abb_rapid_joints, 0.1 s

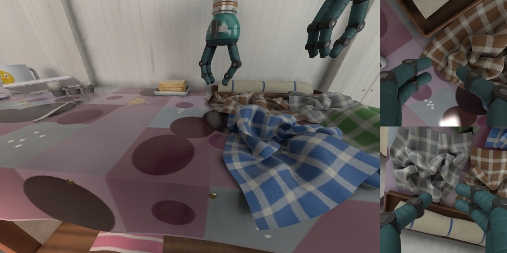R joints 118 75 -77 92 103 -94 -66, 549 -267 941, -1 -1 -100, -35 94 -1, 30, tips 0 -24 145, 12 23 146, -12 23 146. L joints 129 26 -97 58 -68 80 -70, 594 -32 868, 0 0 -100, -58 -82 -1, 32, tips 0 25 146, 12 -24 147, -12 -24 147. Torso joints 376. Base. Head 6 29. Camera 185 9 926, 87 9 -48, 10 -99 0
T_ROB_R: MoveAbsJ [117.5,74.9,-76.9,92.2,102.6,-94.3,-66.1], vmax, fine, tool0;
T_ROB_R: g_MoveTo 29.7;
T_ROB_R: Set_thumb [0.0,-23.9,145.4];
T_ROB_R: Set_index [11.5,23.2,146.3];
T_ROB_R: Set_middle [-11.5,22.6,146.2];
T_ROB_L: MoveAbsJ [129.1,26.3,-96.9,58.0,-68.3,80.1,-69.7], vmax, fine, tool0;
T_ROB_L: g_MoveTo 32.3;
T_ROB_L: Set_thumb [0.0,25.4,145.7];
T_ROB_L: Set_index [11.5,-24.0,147.1];
T_ROB_L: Set_middle [-11.5,-24.0,146.9];
Set_torso [376.1];
Set_base [0.0,0.0,0.0];
Set_head [5.8,28.6];

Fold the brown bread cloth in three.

T_ROB_R: g_MoveTo 30.3;
T_ROB_R: Set_thumb [0.0,-24.5,144.9];
T_ROB_R: Set_index [11.5,23.4,146.3];
T_ROB_R: Set_middle [-11.5,22.9,146.3];
T_ROB_L: MoveAbsJ [129.0,25.5,-97.5,56.5,-67.8,79.9,-61.5], vmax, fine, tool0;
T_ROB_L: g_MoveTo 32.5;
T_ROB_L: Set_thumb [0.0,25.3,145.7];
T_ROB_L: Set_index [11.5,-24.3,147.1];
T_ROB_L: Set_middle [-11.5,-23.8,147.0];
Set_head [5.9,28.6];
